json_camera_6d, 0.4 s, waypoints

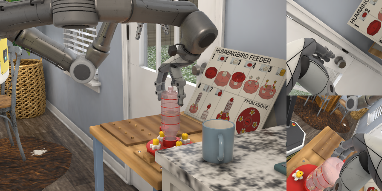R 81 8 1255, 2 96 26, -53 -21 82, 65, tips 12 10 134, 26 92 135, 7 91 135, -11 43 71. L 37 -254 1774, 13 84 52, -96 23 -13, 104, tips 9 10 133, 25 -112 135, 6 -113 135, -11 -113 131. Base. Camera 508, -1 -97 -25
{"right": {"position": [0.081, 0.008, 1.255], "rotation": [-0.845, 0.157, -0.512, -0.535, -0.211, 0.818], "gripper": 0.065, "thumb": [0.012, 0.010, 0.134], "index": [0.026, 0.092, 0.135], "middle": [0.007, 0.091, 0.135], "ring": [-0.011, 0.043, 0.071]}, "left": {"position": [0.037, -0.254, 1.774], "rotation": [0.228, 0.490, -0.842, -0.965, 0.231, -0.127], "gripper": 0.104, "thumb": [0.009, 0.010, 0.133], "index": [0.025, -0.112, 0.135], "middle": [0.006, -0.113, 0.135], "ring": [-0.011, -0.113, 0.131]}, "base": [0.000, 0.000, 0.000]}

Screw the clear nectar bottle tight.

{"right": {"position": [0.080, 0.008, 1.254], "rotation": [-0.705, 0.181, -0.686, -0.710, -0.166, 0.685], "gripper": 0.065, "thumb": [0.012, 0.009, 0.134], "index": [0.026, 0.092, 0.135], "middle": [0.007, 0.091, 0.135], "ring": [-0.011, 0.043, 0.072]}, "left": {"position": [0.036, -0.254, 1.774], "rotation": [0.228, 0.489, -0.842, -0.965, 0.230, -0.127], "gripper": 0.104, "thumb": [0.009, 0.010, 0.133], "index": [0.025, -0.112, 0.135], "middle": [0.006, -0.113, 0.135], "ring": [-0.011, -0.113, 0.131]}, "base": [0.000, 0.000, 0.000]}
